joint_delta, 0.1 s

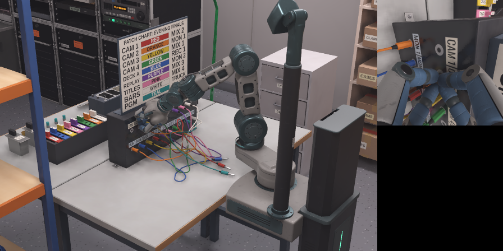R joints 18 -64 0 128 33 14 74, 623 118 1029, 72 -1 -70, 47 -73 50, 6, tips 0 -16 155, 8 0 153, 0 9 153, -14 0 155. Torso joints 577. Base. Camera -863 1605 2016, 58 -69 -43, -77 -64 0

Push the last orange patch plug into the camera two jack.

R502507514493497482501494t500518489i477500483m500476483r529500480
